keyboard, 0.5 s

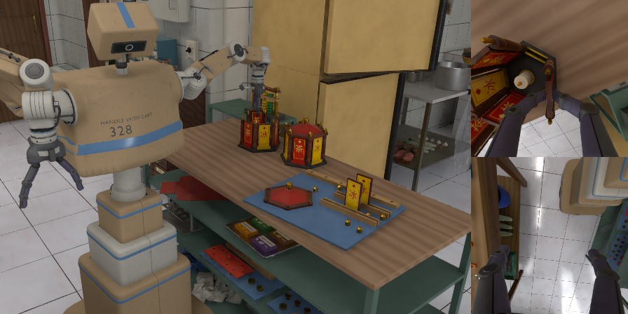R -463 547 1065, 0 100 0, 73 0 68, 126, tips 0 -74 146, 0 74 147. L 110 651 2134, 0 100 -3, -18 3 98, 2, tips 0 10 145, 0 -9 146. Base. Camera 790, 0 38 92, 100 -1 0

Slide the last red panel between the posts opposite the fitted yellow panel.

L> f5 x2
